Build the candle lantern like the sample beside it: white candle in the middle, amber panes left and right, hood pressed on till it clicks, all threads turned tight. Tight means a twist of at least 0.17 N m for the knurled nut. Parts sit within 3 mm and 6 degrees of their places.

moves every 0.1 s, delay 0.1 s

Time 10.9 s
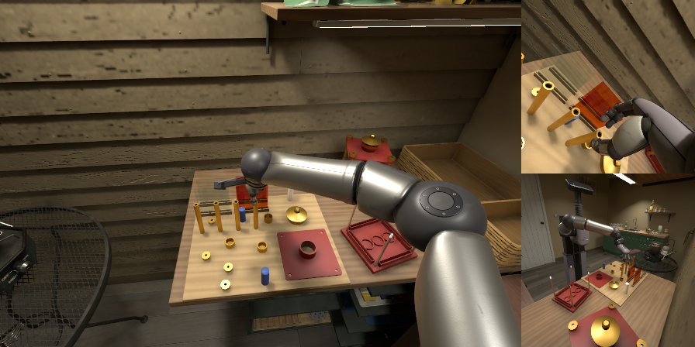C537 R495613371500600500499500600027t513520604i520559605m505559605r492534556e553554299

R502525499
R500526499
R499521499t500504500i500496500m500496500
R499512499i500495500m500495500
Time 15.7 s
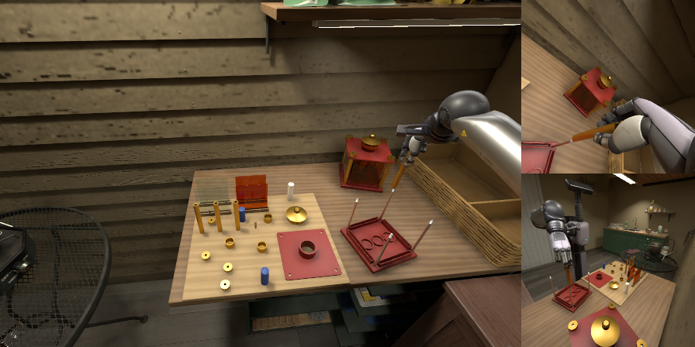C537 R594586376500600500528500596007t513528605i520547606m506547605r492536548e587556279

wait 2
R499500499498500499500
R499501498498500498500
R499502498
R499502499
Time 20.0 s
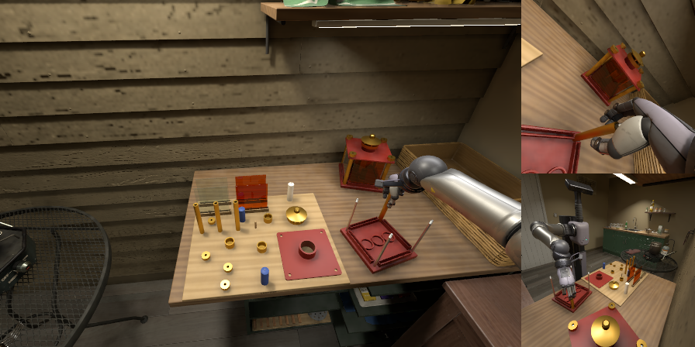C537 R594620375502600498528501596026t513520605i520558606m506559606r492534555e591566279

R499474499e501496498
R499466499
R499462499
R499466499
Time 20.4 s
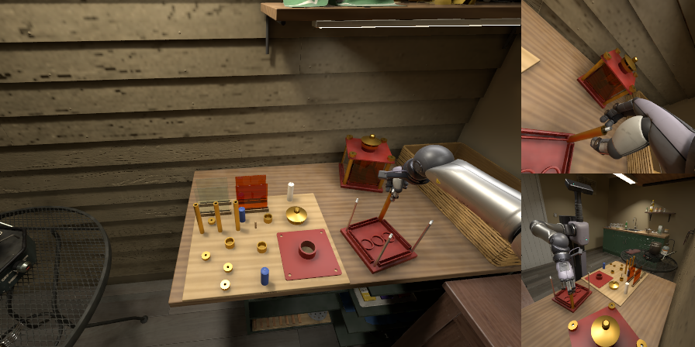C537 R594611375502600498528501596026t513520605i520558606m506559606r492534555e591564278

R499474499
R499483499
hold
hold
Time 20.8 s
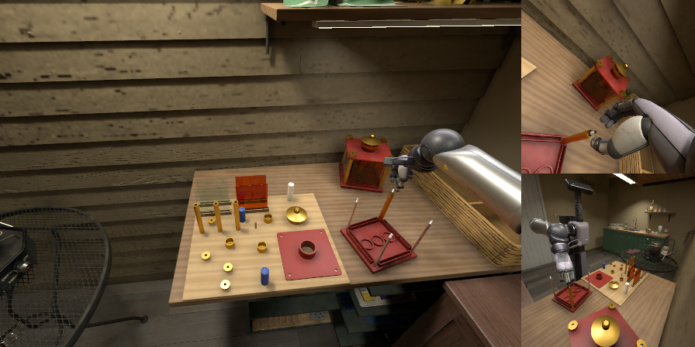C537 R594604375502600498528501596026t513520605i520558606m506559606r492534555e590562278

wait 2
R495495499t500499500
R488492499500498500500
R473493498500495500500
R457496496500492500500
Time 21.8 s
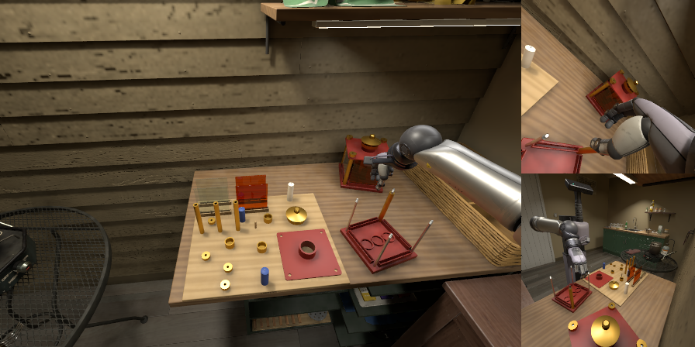C537 R574602374502600499516501599027t513519605i520558606m506559606r492534555e588559279

R428501494500487501500
R429501494500487501500
R429502494500487500500
R429502494500487500500
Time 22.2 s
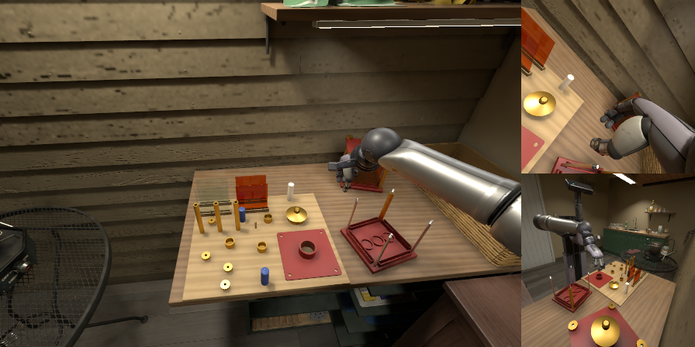C537 R553603373502600499503501600027t513519605i520558606m506559606r492534555e585557282

R429503494500487501500
R429503494500487501500e474499519
R429503494500487501500
R429503494500487501500
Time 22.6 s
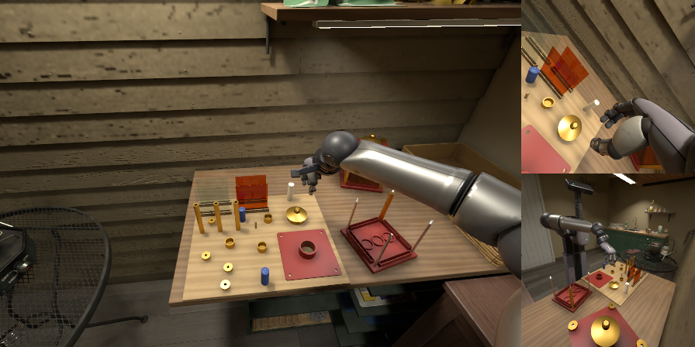C537 R529604371501600500487501599027t513519605i520558606m506559606r492534555e577555288

R429502494500487501500
R429503494500487501500
R429502494501487500500
R429503494501487500500
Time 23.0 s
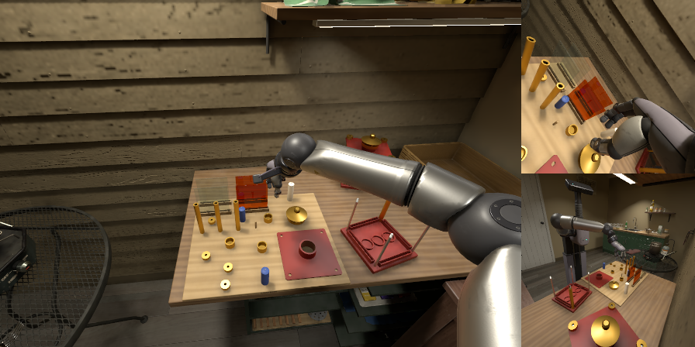C537 R506605370501600500472501596027t513519605i520558606m506559606r492534555e566555295

R429503494501487500500
R428503494500487501500
R429503494500487501500
R430503494500487501500
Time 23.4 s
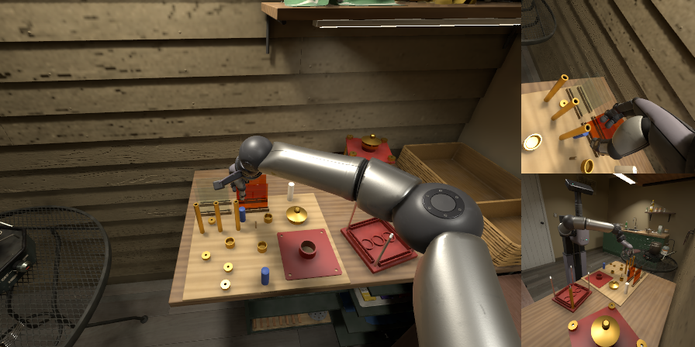C537 R482606369501600500458500591027t513519605i520558606m506559606r492534555e550556300

R435505494500488501500
R442507494500490501500
R460510496501493500500
R477511497501496500500
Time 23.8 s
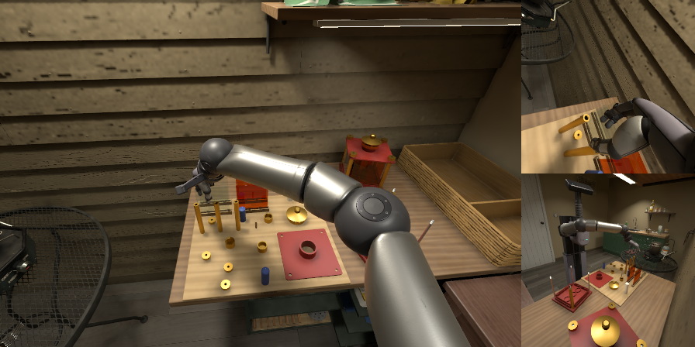C537 R460608367500600500446500584027t513519605i520558606m506559606r492534555e533560303

R491509499
R498507499
hold
hold
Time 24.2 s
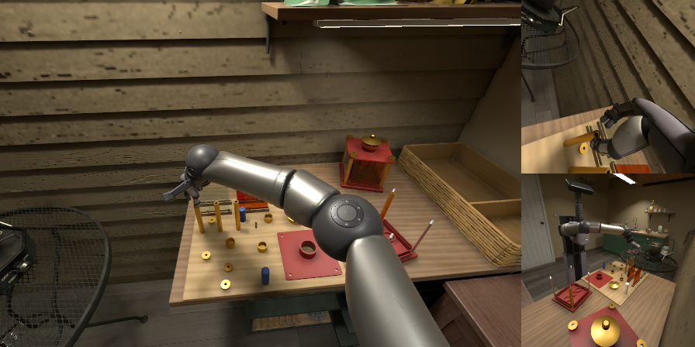C537 R454611367500600500443500582027t513519605i520558606m506559606r492534555e528563303

hold
hold
R500503499
R500509500
R500518500
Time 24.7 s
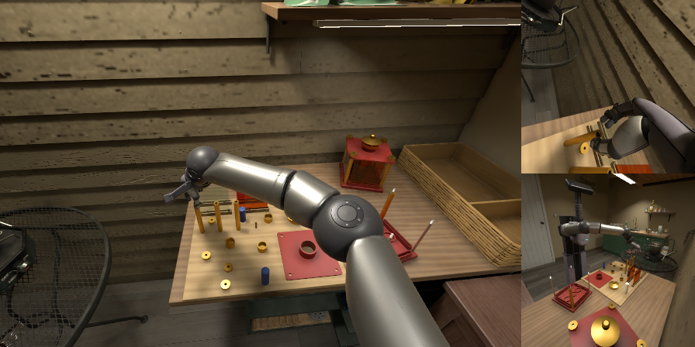C537 R454612367500600500443500582027t513519605i520558606m506559606r492534555e528563303

R500525501
R500525500
R500520500t500505500i500494500m500495500
R499512499t500506500i500493500m500494500
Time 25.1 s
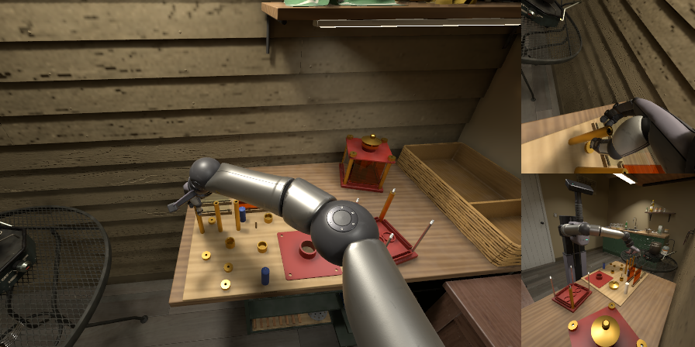C537 R454620367500600500443500582026t513520605i520558606m506558606r492534555e528567303

R499506499i500493500m500494500
Rt500505500i500493500m500494500
R500501499t500505500i500493500m500494500
Rt500505500i500493500m499494500
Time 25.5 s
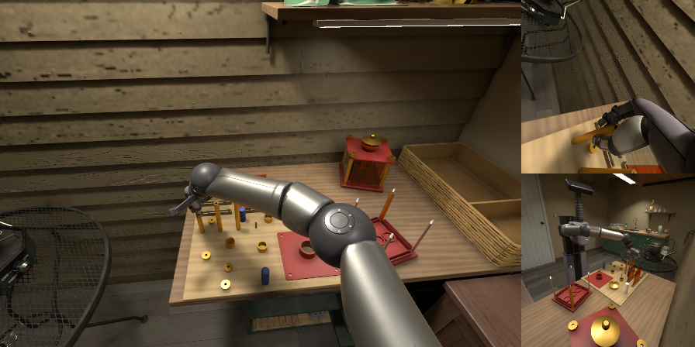C537 R454623368500600500443500582010t513527605i520548606m506550606r492534555e527568304

Rt499501500i499493499m499494500
Rt500504498i499497498m500498498
Rt500509497i499497498m500497497r500500498
Rm500498498
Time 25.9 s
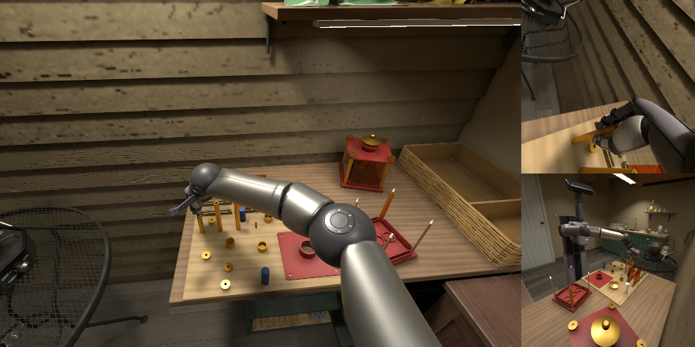C537 R454623368500600500443500582007t513527605i520545605m505548605r492534555e527568304

Rt501510498i499497499m500496499r500500497
Ri499496499
hold
R500496499t500508498m499494498r500500498
R500490500
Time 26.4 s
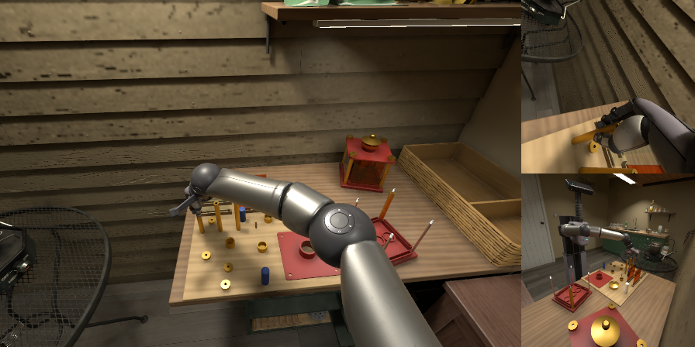C537 R454623368500600500443500582006t513528605i520545606m506549606r492534552e527568304

R500476500
R501460499m500495497r500501498
R503445499
R508436499499501500500
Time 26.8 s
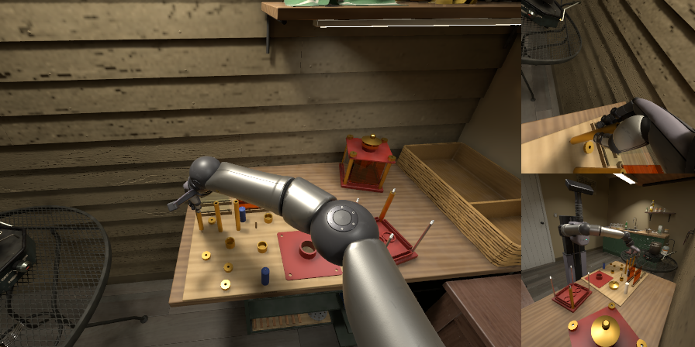C537 R454614368500600500443500582006t513528605i520545606m505548606r492534550e528564303

R516433499499502500500
R525435499500504500500r500501499
R538445498500505500500
R551459498500507500500
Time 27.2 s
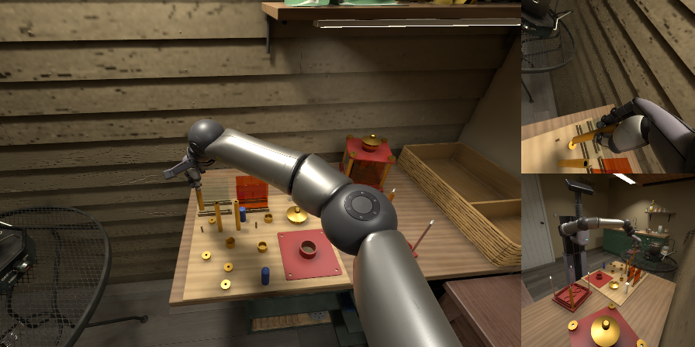C537 R460593368500600500445500584006t513528605i520545606m505548606r492535549e533554301

R562474498500509500500
R568486499500510500500
R570493499500510500500
R570495498500510500500
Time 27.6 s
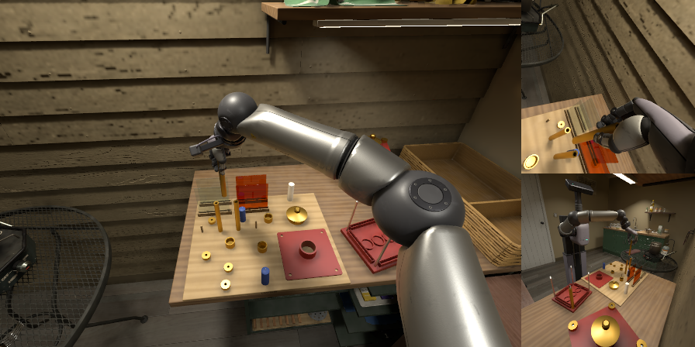C537 R481584367500600500454500589006t513528605i520545606m505548606r492536548e551549298

R570495498500510500500
R570495498500510500500
R570496498499510499500
R570496498499510499500
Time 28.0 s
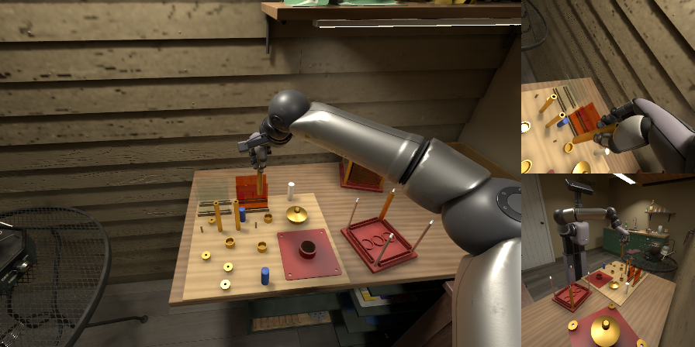C537 R504583367499600500465499594006t513528605i520545606m505548606r492536548e568549291

R570495498500510499500
R570495499500510500500
R570495499500510500500
R570495499500510500500
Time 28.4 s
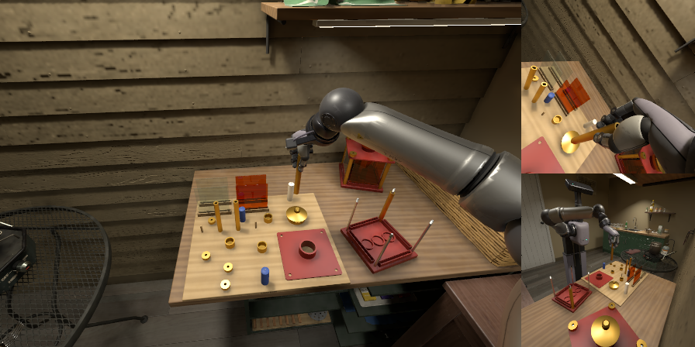C537 R525582366500600500474500597006t513528605i520545606m505548606r492536548e578550285

R570495498500510499500
R569495498500510499500
R563498498500509499500
R552503499500508500500
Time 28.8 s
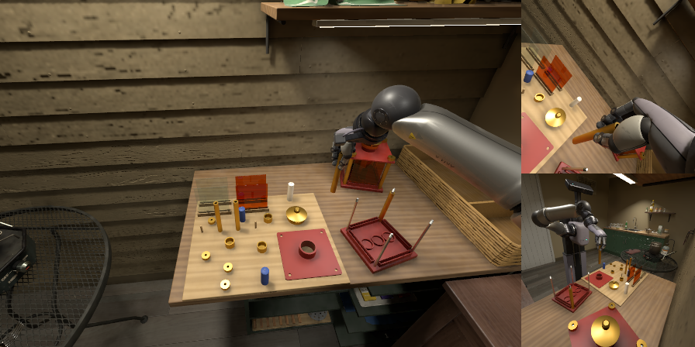C537 R552580366500600500487500599006t513528605i520545606m505548606r492536548e588554276

R536508499500506500500
R520512499
R507512499
R501508499500500499500
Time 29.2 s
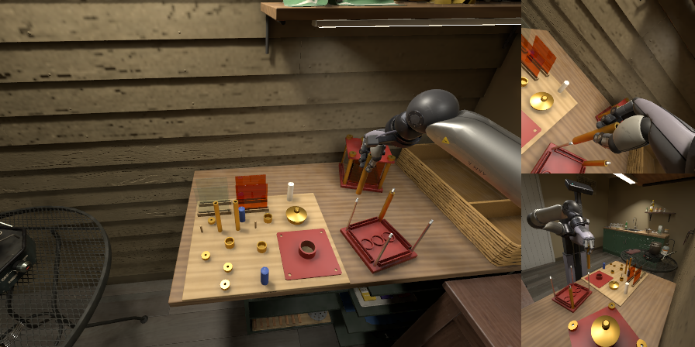C537 R564583366499600500493500600006t513528605i520545606m505548606r492536548e591556274

R499505500
hold
R498501500
R498500499
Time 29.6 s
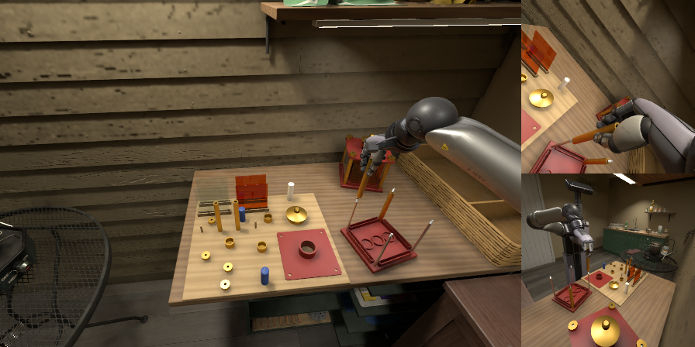C537 R565585366500600500493500600006t513528605i520545606m505548606r492536548e592557273

hold
hold
hold
R499500499
R498501498501500500500
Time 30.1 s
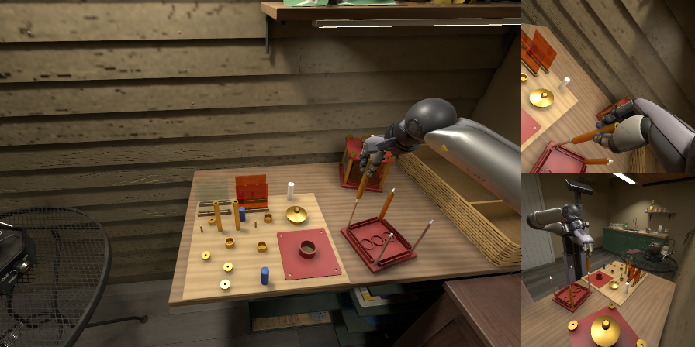C537 R564586366500600500493500600006t513528605i520545606m505548606r492536548e592557273

R498502498
R498502498
R498503499501500500500
R499504499
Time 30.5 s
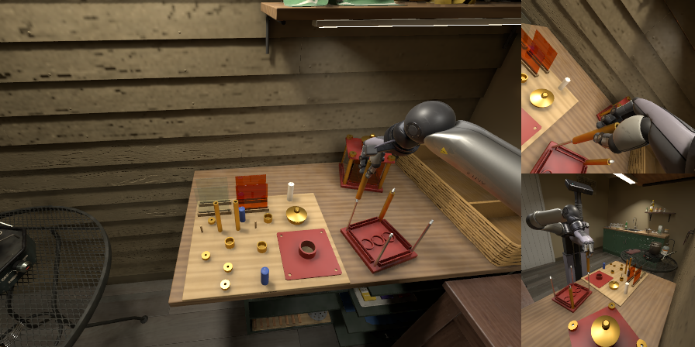C537 R564586365500600501493499600006t513528605i520545606m505548606r492536548e592557273

R499504499
hold
hold
hold
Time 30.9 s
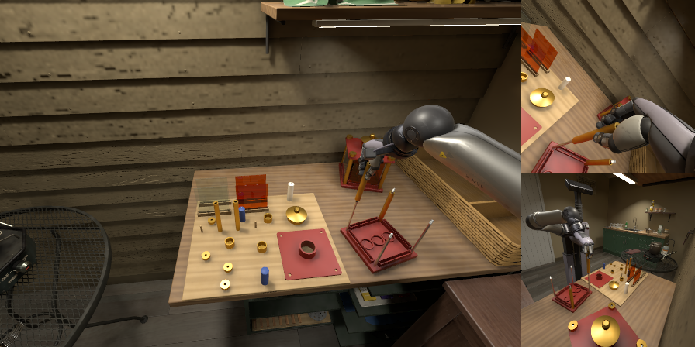C537 R564588365500600501493499600006t513528605i520545606m505548606r492536548e593558273

R499504499
R499511499
R499522499
R499530500
R498536500
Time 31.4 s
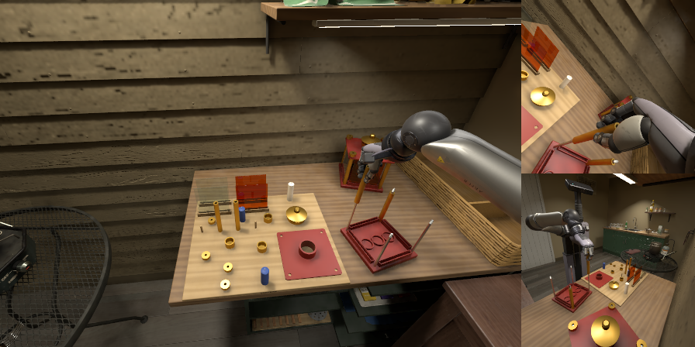C537 R564591365500600502493498600006t513528605i520545606m505548605r492536548e593559272

R499538499
R499539499
R499538499
R498539499
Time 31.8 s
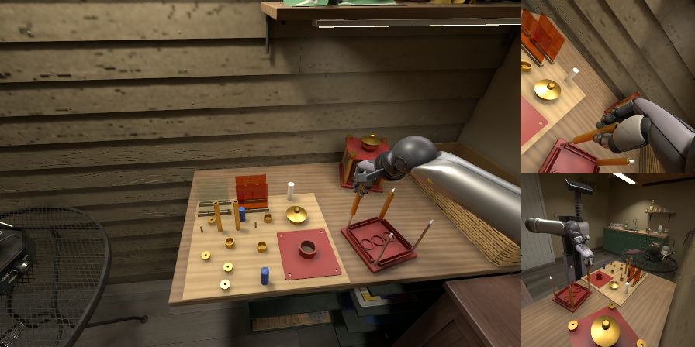C537 R564606365500600502493498600006t513528605i520545606m505548605r492536548e595563272

R498537499
R499531499e502513501
R499523499t501509497i499497499
R499514499t500506498i500499500m500496499
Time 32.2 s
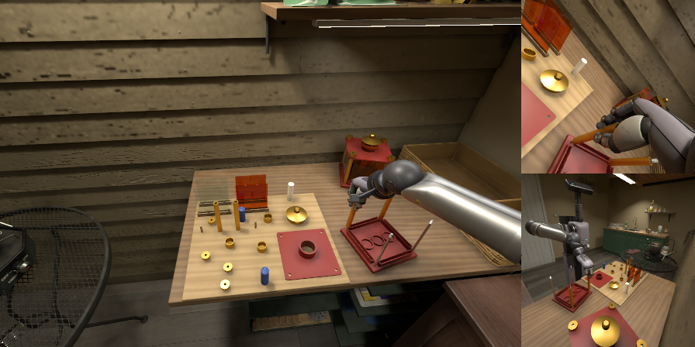C537 R564618365500600501493499600005t513528605i520544605m505548606r492536548e595567273

R499508499m500496498r500500501
hold
R499501499i499498499m500495498
hold
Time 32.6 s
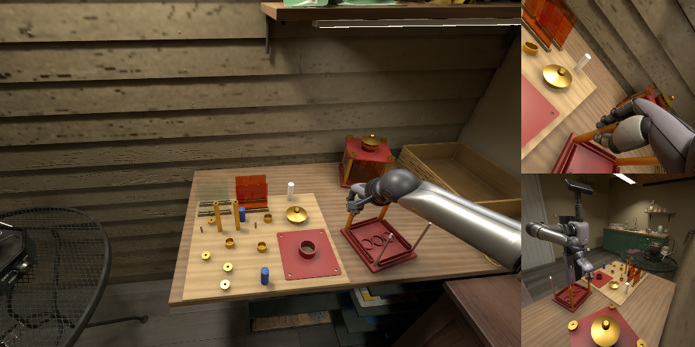C537 R564621365500600502493498600006t513529605i521545606m506549606r492536549e595568273

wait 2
Rt500503499i500499500m500497499
R499499499500499500500t501500500i500499500m500499500
R499498499t500498500i500501500m500502500
R499498499500500500500t500497500i500503500m500503500
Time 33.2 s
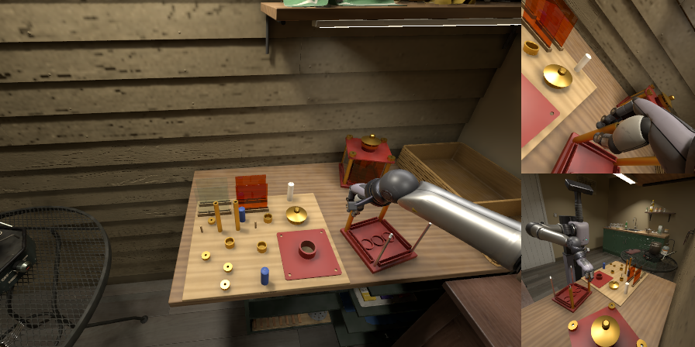C537 R564621365500600502493498600007t513528605i520545606m506549606r492536549e595568273

Rt500496500i500505500m500504500
Rt500493500i500512500m500507500r500499502
Rt500495500i500511500m500507499r500499504
Rr500499504
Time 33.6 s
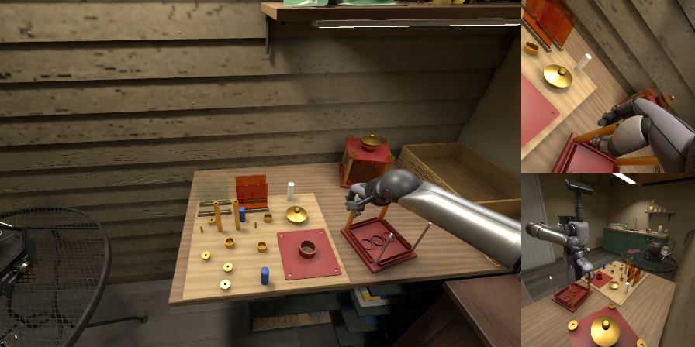C537 R564621365500600501493499600022t513521605i520555606m506557606r492535551e595568273

Rr500499504
Rm499500500
R499497500
R499493500r500500501
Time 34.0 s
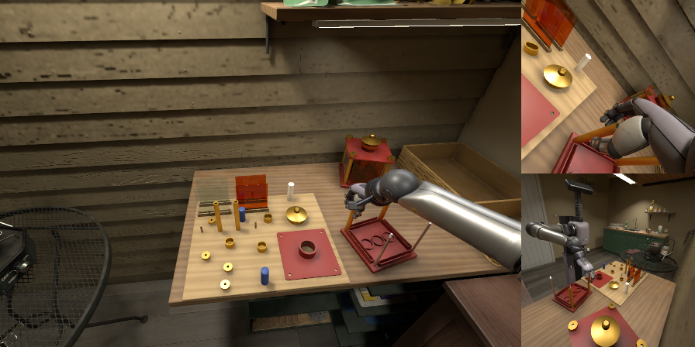C537 R564621365500600501493499600025t513521605i520558606m505559605r492534555e595568273

R499485500
R499475499
R499467499
R499463499
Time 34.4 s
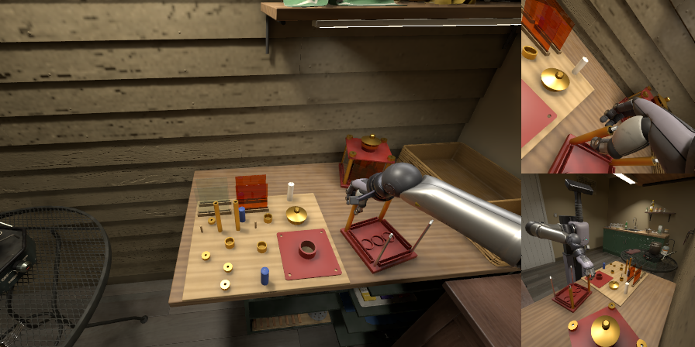C537 R564614365500600502493498600025t513520605i520558606m505558605r492534555e595566272

R499466499
R499474499
R499483499
hold
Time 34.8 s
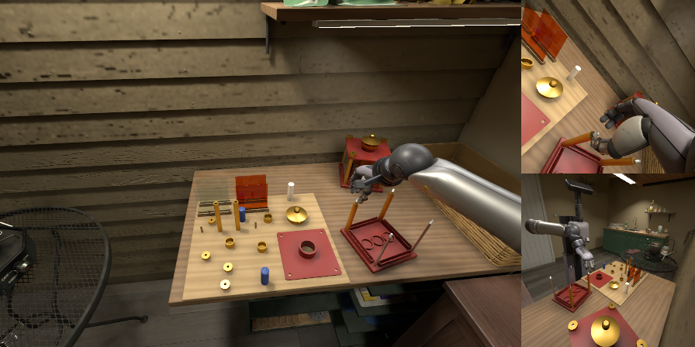C537 R564605365500600502493498600025t513520605i520558606m505558605r492534555e595563272

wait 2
R499499500
hold
R498499500t500499500i500501500m500501500
R495496500
R488493500500498500500
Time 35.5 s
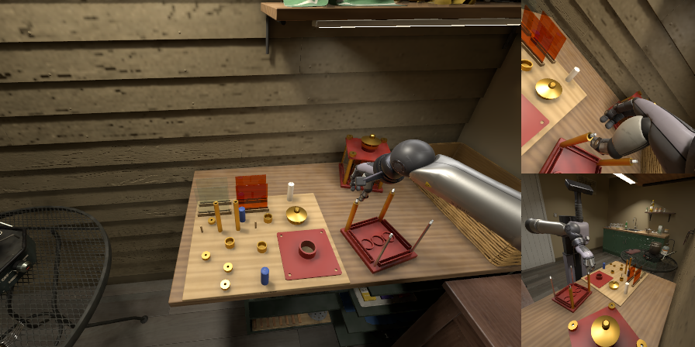C537 R564604366500600501493499600026t513520605i520559606m505559605r492534555e595563272

R473494500500495500500
R456497501500492500500
R441501502500489500500
R432503502500487500500
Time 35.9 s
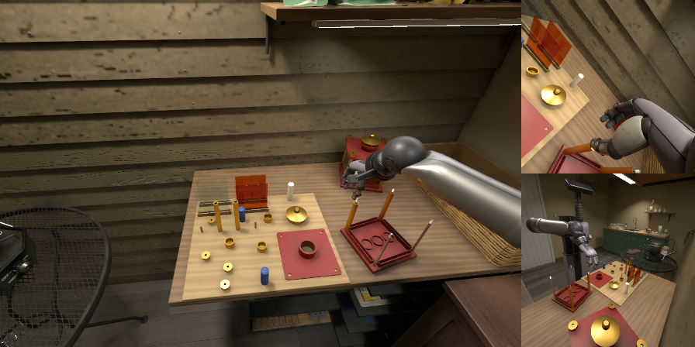C537 R557603366500600501489499599027t513520605i520559606m505559605r492534555e593562275

R429504502499487500500
R428505502499487500500
R428505502500487500500e468498529
R427504502500486500500
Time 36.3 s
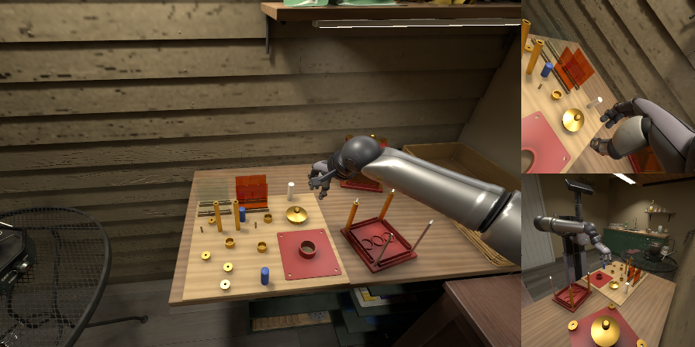C537 R534604367500600501474499597027t513520605i520559606m505559605r492534555e584559283

R427504501500486500500
R427504502500486500500
R427505502500486500500
R429504502500487500500
